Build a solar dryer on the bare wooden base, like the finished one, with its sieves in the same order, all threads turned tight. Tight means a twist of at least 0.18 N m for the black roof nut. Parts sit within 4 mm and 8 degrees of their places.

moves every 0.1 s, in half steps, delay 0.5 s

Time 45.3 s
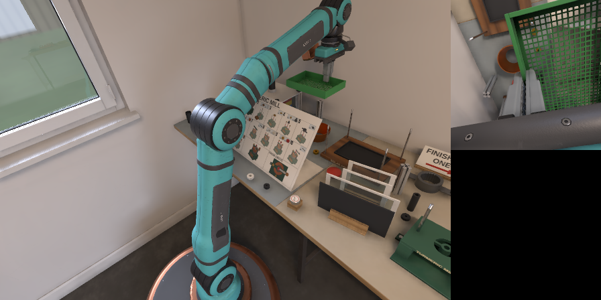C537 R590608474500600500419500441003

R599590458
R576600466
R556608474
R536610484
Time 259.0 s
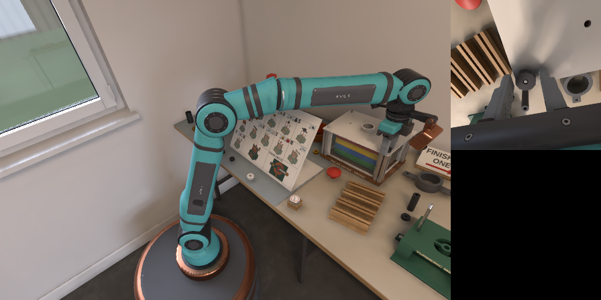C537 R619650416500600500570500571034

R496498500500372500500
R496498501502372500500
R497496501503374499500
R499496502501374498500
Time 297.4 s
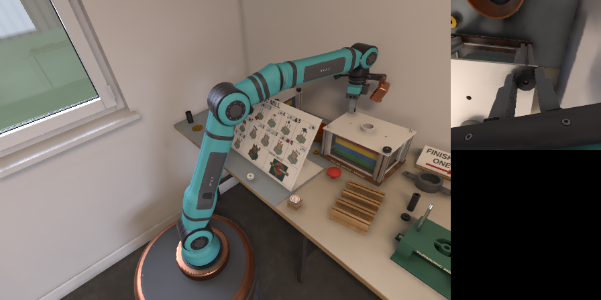C537 R618649487500600500573500568025

R498498498500466500509
R498498498500410500500
R498496500500374500500
R498496502500364498500
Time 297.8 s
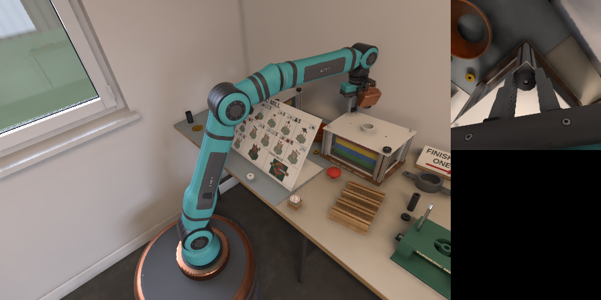C537 R618649487500600500600500498025

R497496501501364498500
R496498499501372498500
R497498500500410500500
R497498499500462500484
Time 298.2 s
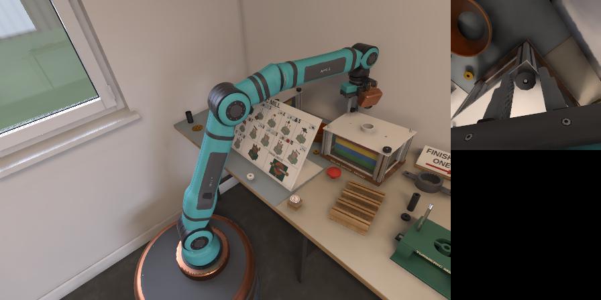C537 R618650486500600500593500536034

R497496499499534498500
R497496499499590498500
R497496499500626500500
R497496500500636500500
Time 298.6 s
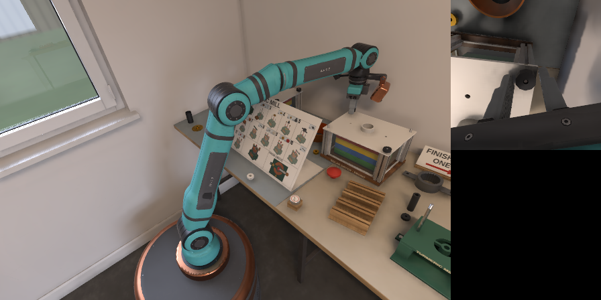C537 R618650487500600500543500591034

R497496500500636500500
R497496501500628500500
R498496499500590500500
R498496500500538500511
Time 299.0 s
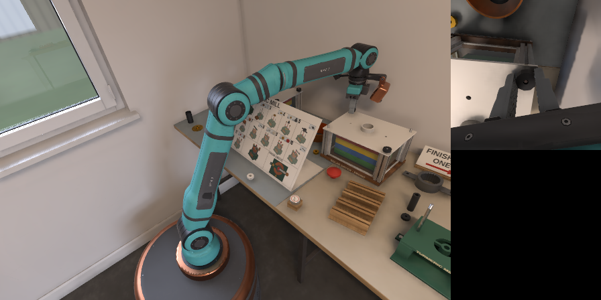C537 R618650487500600500573500568023

R498496500500466500500
R498496500500410500500
R498498500500376500500
R498498500500366500500
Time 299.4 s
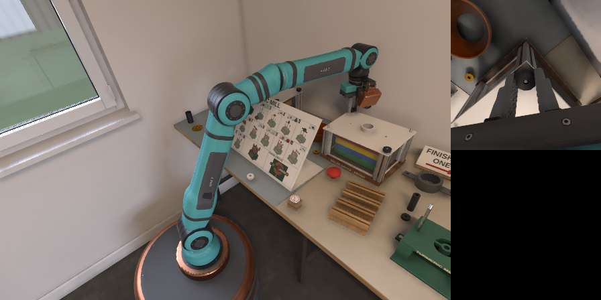C537 R618650487500600500600500499023

R496498499500364500500
R497498501500370500500
R497498500500410500500
R498498501500462500484
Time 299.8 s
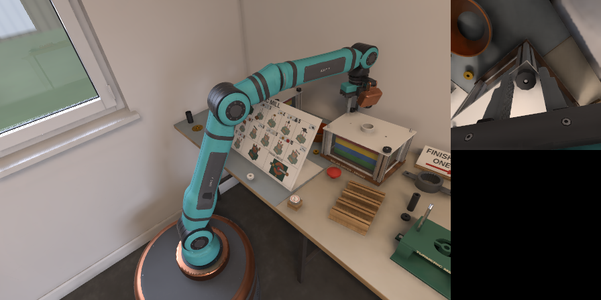C537 R618649487500600500593500536034

R497498499499534498500
R497496499501590497500
R497496499502626499500
R497496500500636500500
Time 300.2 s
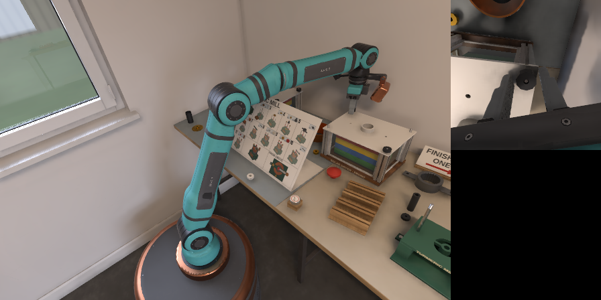C537 R618650487500600500542500591034

R497496500500636500500
R497496501500628500500
R498496499500590500500
R498496500500546500500
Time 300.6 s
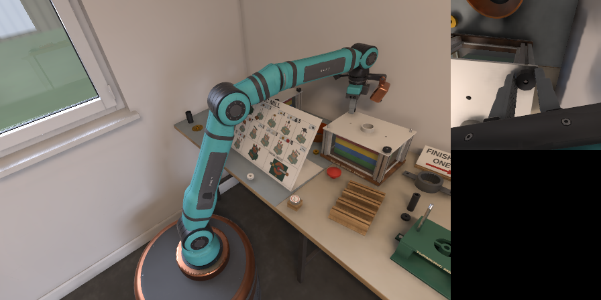C537 R618650487500600500573500568025

hold
hold
hold
R498496500500454500510
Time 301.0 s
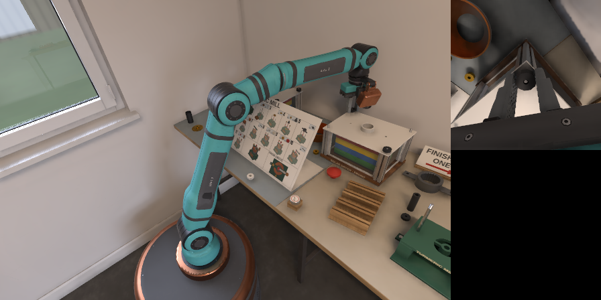C537 R618650487500600500600500499025

R498496500500406500509
R498496500500370500500
R498498500500364500500
R496498499500364500500
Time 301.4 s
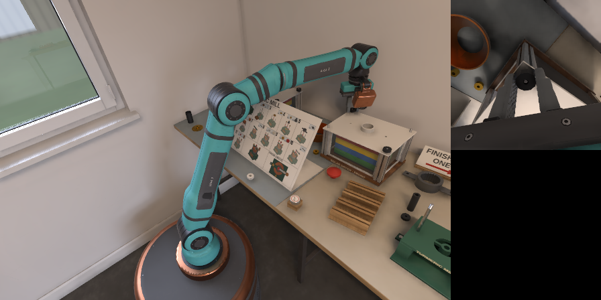C537 R618650487500600500600500493025

R497498501500372500500
R497498500500410500500
R498498501499462498485
R497498499499534498500
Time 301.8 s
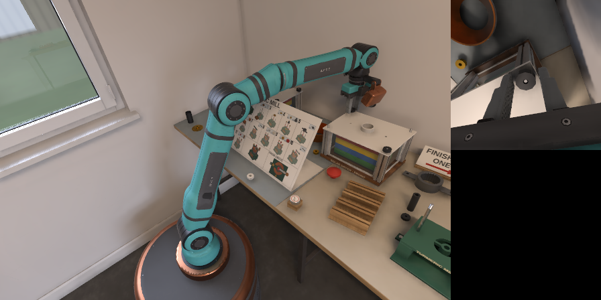C537 R618649487500600500584500554034

R497496499501590497500
R497496499502626499500
R497496500500636500500
R497496500500636500495
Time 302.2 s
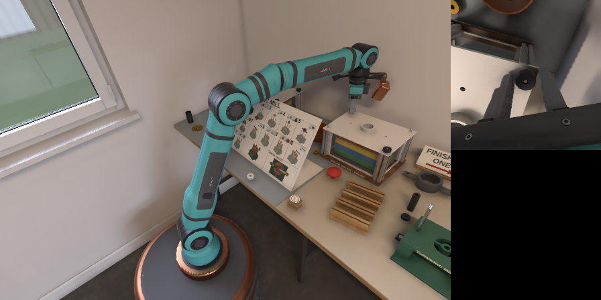C537 R618650487500600500539500592028

R497496501500628500500
R498496499500590500500
R498496500500538500511
R498496500500466500500
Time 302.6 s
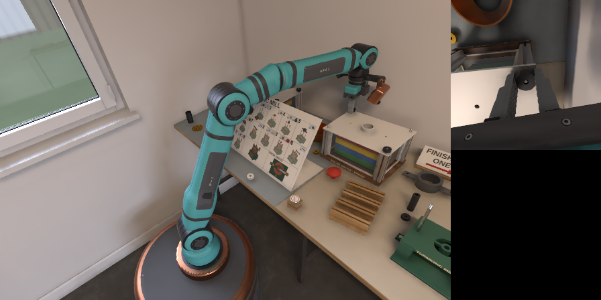C537 R618650487500600500586500551023

R498496500500410500500
R498498500500376500500
R498498500500364500500
R496498499500364500500
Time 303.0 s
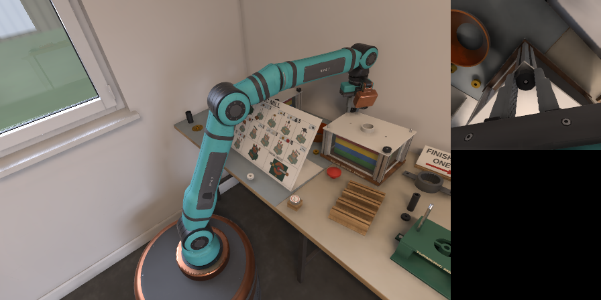C537 R618650487500600500600500494031

R497498501500370500500
R497498500500410500500
R498498501500462500484
R497498499500536500500
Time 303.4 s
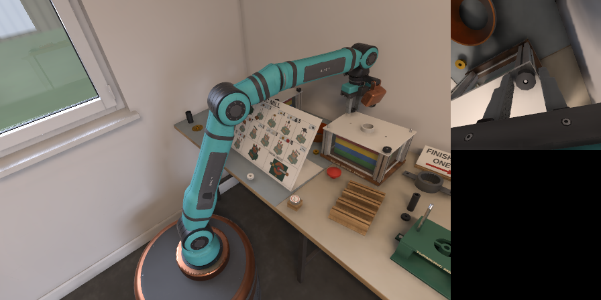C537 R618650487500600500584500554034

R497496499500590500500
R497496499500626500500
R497496500500636500500
R497496500500636500500
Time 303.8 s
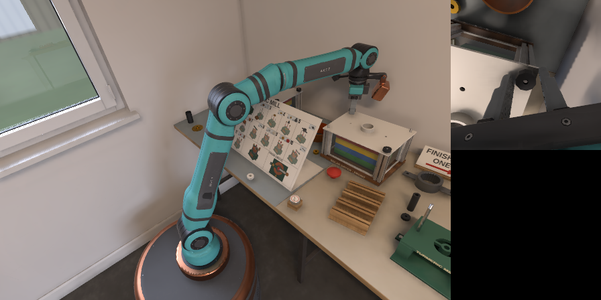C537 R618650487500600500539500592031

R497496501500628500500
R498496499500590500500
R498496500500538498510
R498496500500466498509
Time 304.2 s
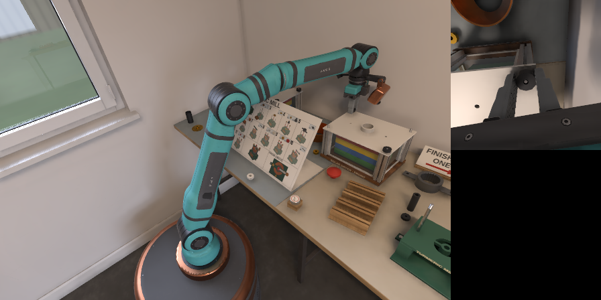C537 R618650487500600500586500551025

R496496500500410500500
R498498500500376500500
R498498500500364500500
R498498499500364500500
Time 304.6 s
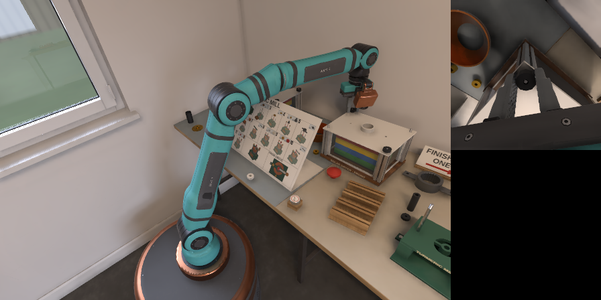C537 R618650487500600500600500494033

R497498501498370499500
R497498500499410499500
R497498499500462500485
R497496499502534499500
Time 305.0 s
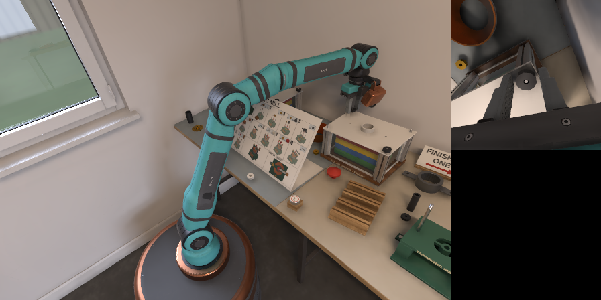C537 R618650487500600500584500554034

R497496499502590499500
R497498499500626500500
R497498500500636500500
R497496500500636500495
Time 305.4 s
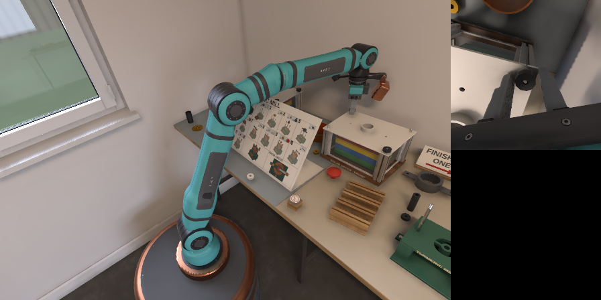C537 R618650487500600499539500592034

R497496501500628500500
R498496499500590500500
R498498500500538500511
R498498500500466500500
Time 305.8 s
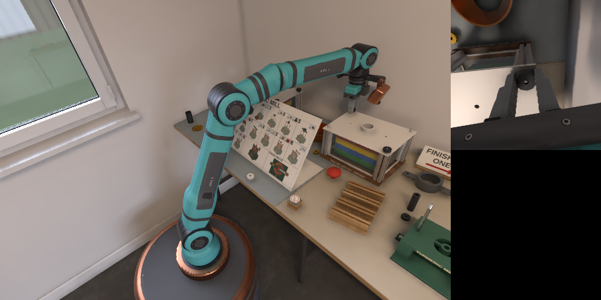C537 R618650487500600500586500551023

R498498500500410500500
R498496500500376500500
R498496500500366500500
R496496499500364500500
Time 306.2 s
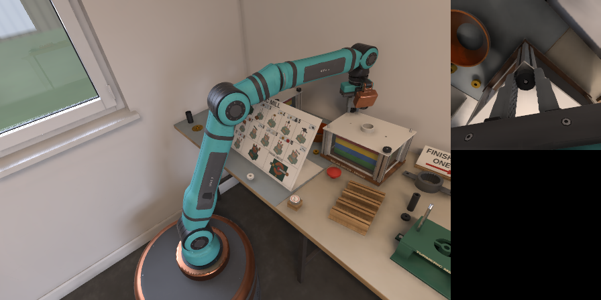C537 R618650487500600500600500495024

R497498501500370500500
R497498500500410500500
R498498501499462498484
R497498499499534498500
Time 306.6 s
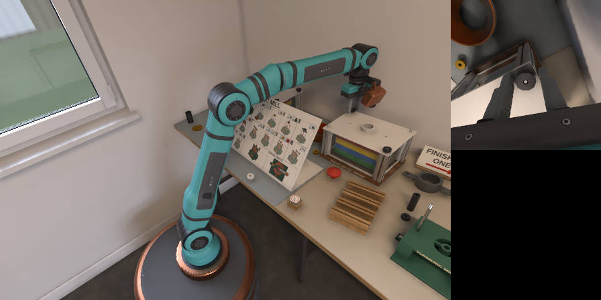C537 R618650487500600500584500554034

R497496499499590498500
R497496499502626499500
R497496500502636499500
R497496500501636499500
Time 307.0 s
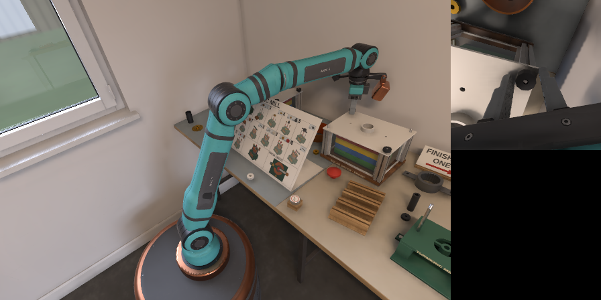C537 R618650487500600500539500592029

R497496501500628500500
R497496501500590500500
R498496500500538500510
R498496500500466500509
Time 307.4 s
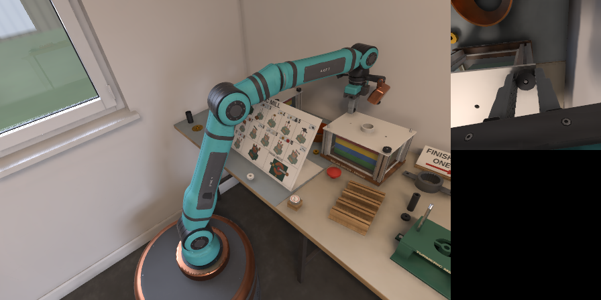C537 R618650487500600500586500551025

R498496500500410500500
R498498500500376500500
R498498500500364500500
R498498499500364500500
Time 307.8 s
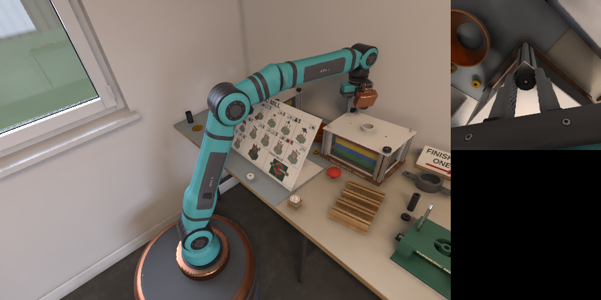C537 R618650487500600500600500494026

R497498501500370500500
R497498500500410500500
hold
hold
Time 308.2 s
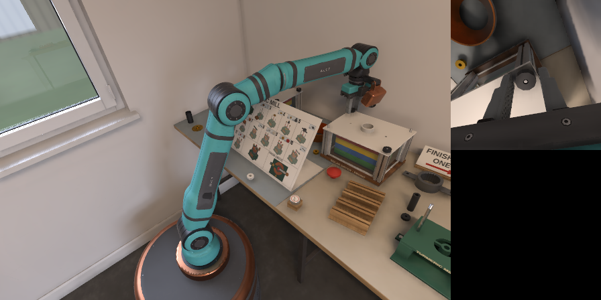C537 R618650487500600500584500554034

hold
hold
R498496501499546498485
R498496501499592498500
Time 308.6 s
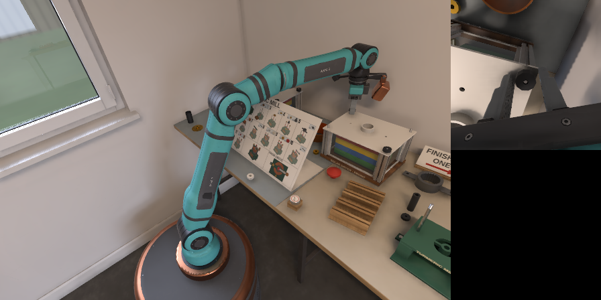C537 R618650487500600500538500592034

R497496499500628500500
R497496500502636499500
R497496500500636500495
R497496501500630500500
R497496501500590500500
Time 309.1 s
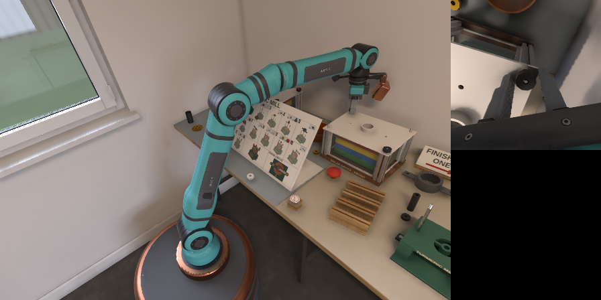C537 R618650486500600500550500587024

R498496500500538500511
R498496500500466500500
R498498500500410500500
R498498500500374500500
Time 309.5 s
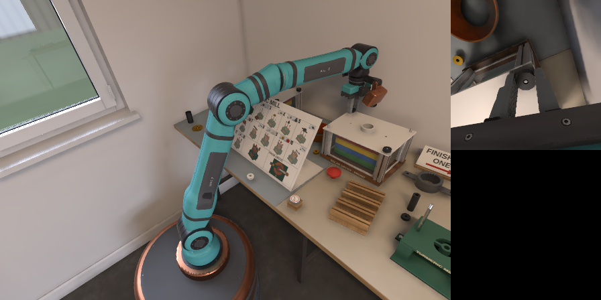C537 R618650486500600500597500523023

R498498500500364500500
R496496500500364500500
R497498501500372500500
R497498500500410500500
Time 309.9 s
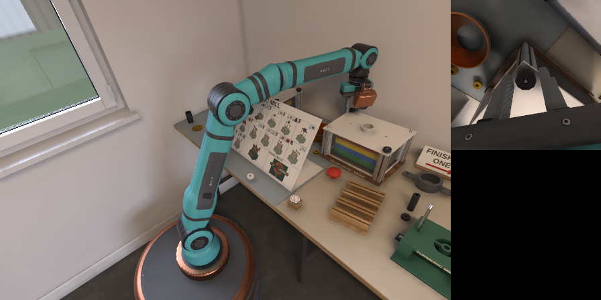C537 R618650486500600500600500507034

R497498499500462500484
R497496499502534499500
R497496499501590497500
R497496499499626498500
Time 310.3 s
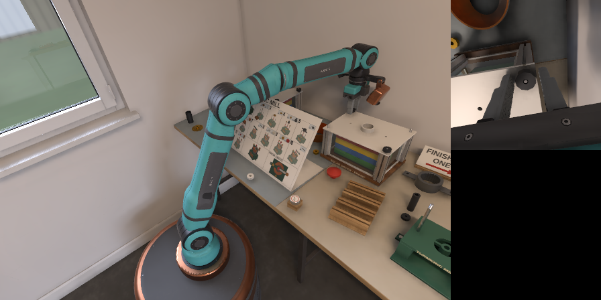C537 R618650487500600500563500577034

R497496500500636500500
R497496500500636500500
R497496501500628500500
R498496499500590500500
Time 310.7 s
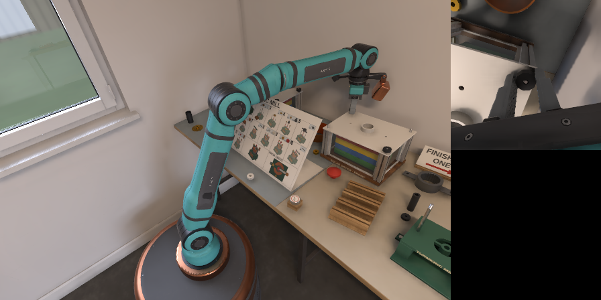C537 R618650487500600500550500587025

R498496500500538500510
R498496500500466500509
R498496500500410500500
R498498500500376500500
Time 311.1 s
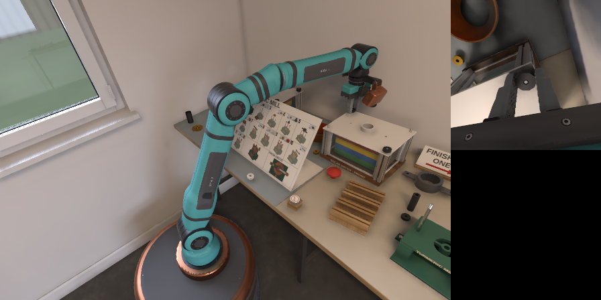C537 R618650487500600500597500523025

R498498500500364500500
R496498499500364500500
R497498501500370500500
R497498500500410500500
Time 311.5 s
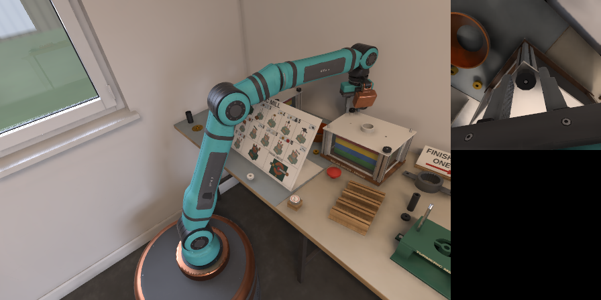C537 R618650487500600500600500507034

R498498501500462500485
R497496499500534500500
R497496499499590498500
R497496499501626497500
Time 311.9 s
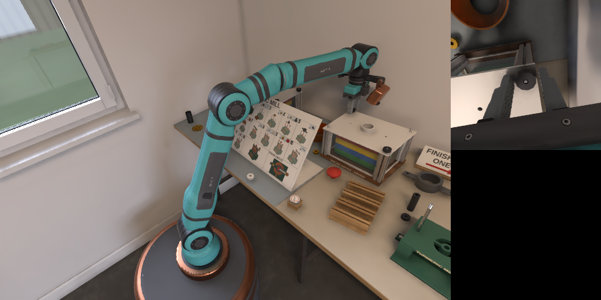C537 R618650486500600500563500577034

R497498500500636500500
R497498500500636500500
R497498501500628500500
R498498499500590500500
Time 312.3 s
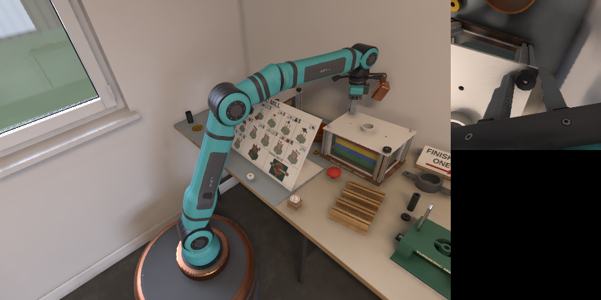C537 R618650487500600500550500586034

R498498500500538500509
R498498500500466500500
R498498500500410500500
R498496500500374500500
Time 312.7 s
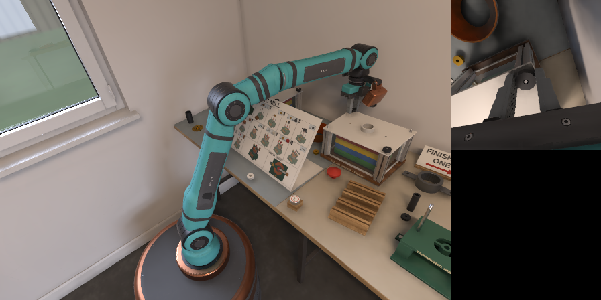C537 R618650486500600500597500522025

R498496500500364500500
R497496501500362500500
R497498501500372500500
R497498500500410500500
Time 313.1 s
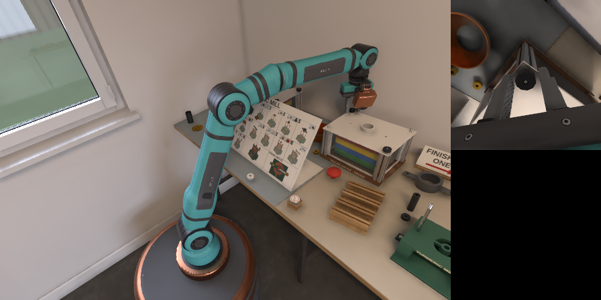C537 R618650486500600500600500507034

R497498499500462500484
R497496499499528498500
R497496499499578498500
R497496499499610498500
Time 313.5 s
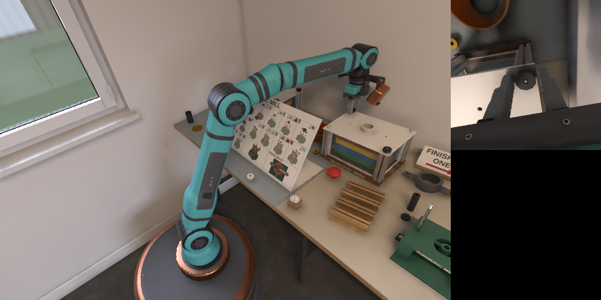C537 R618650487500600500563500578034

R497496499500614500500
R497496500500580500500
R497496500500540500500
hold
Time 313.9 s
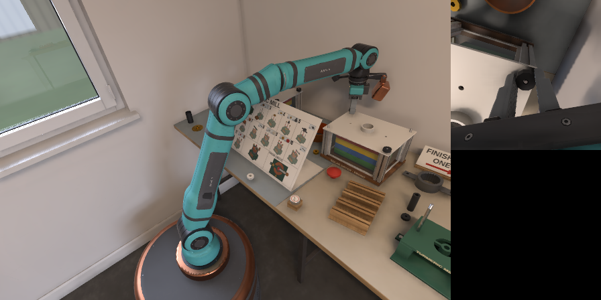C537 R618650487500600500549500587023

hold
hold
R497496501500524500490
R497496501500548500500
